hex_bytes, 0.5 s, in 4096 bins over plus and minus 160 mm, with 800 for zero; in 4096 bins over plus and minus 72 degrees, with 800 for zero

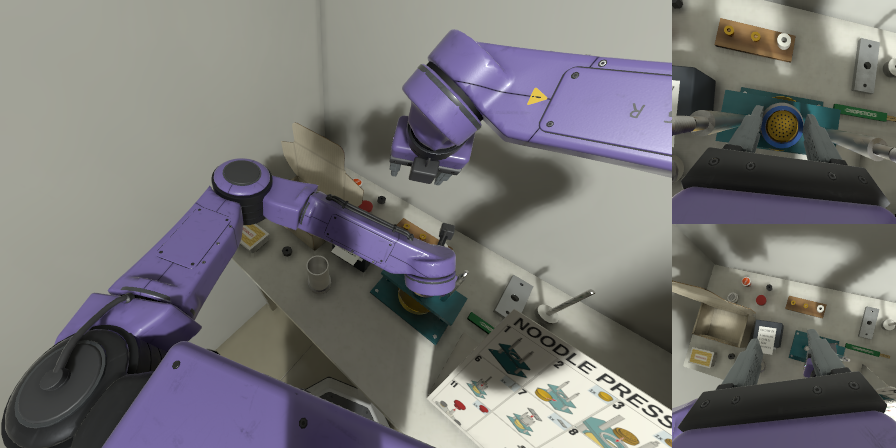R 141 284 338, 16 86 49, 95 0 -30, 64. L 223 552 274, 33 87 37, 74 0 -67, 57. Base. Camera 693, 0 79 62, 100 0 0

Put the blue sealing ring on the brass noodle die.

80080080080080080051E7E8805828800800800808800800800
